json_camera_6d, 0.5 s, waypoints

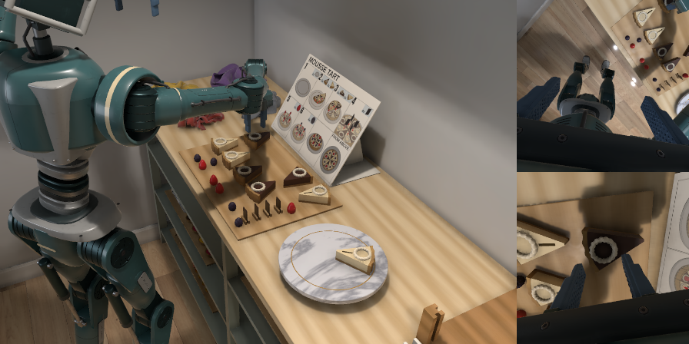R -10 -157 1712, 0 83 56, 84 -30 46, 50. L -332 -448 1369, 0 82 57, 90 24 -36, 110. Base. Camera 928, 0 -82 -57
{"right": {"position": [-0.010, -0.157, 1.712], "rotation": [-0.548, -0.470, 0.692, 0.836, -0.303, 0.457], "gripper": 0.050}, "left": {"position": [-0.332, -0.448, 1.369], "rotation": [0.430, -0.514, 0.742, 0.903, 0.243, -0.355], "gripper": 0.110}, "base": [0.000, 0.000, 0.000]}

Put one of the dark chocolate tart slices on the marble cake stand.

{"right": {"position": [-0.011, -0.139, 1.733], "rotation": [-0.579, -0.459, 0.674, 0.816, -0.321, 0.482], "gripper": 0.050}, "left": {"position": [-0.332, -0.448, 1.369], "rotation": [0.430, -0.514, 0.742, 0.903, 0.243, -0.355], "gripper": 0.110}, "base": [0.000, 0.000, 0.000]}
